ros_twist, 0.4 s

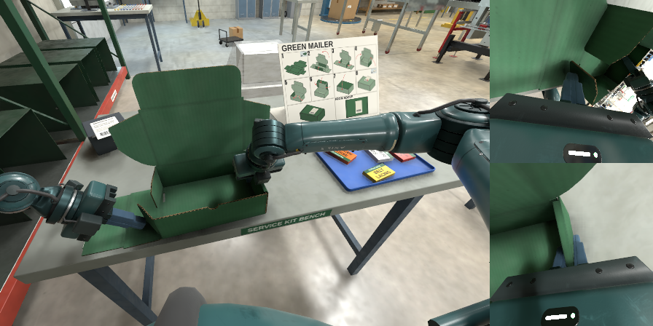R 508 -138 828, 44 1 -90, 4 -100 0, 9. L 428 143 832, 3 -71 -71, 19 -69 70, 0. Base. Camera 110 -20 1248, 73 -18 -66, -24 -97 0

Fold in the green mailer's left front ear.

right_twist: {linear: {x: 0.000, y: 0.000, z: 0.000}, angular: {x: 0.00, y: 0.00, z: 0.00}}
right_gripper: {position: 0.008}
left_twist: {linear: {x: 0.021, y: -0.126, z: 0.001}, angular: {x: 0.01, y: -0.24, z: -0.25}}
left_gripper: {position: 0.000}
cmd_vel: {linear: {x: 0.000, y: 0.000}, angular: {z: 0.000}}
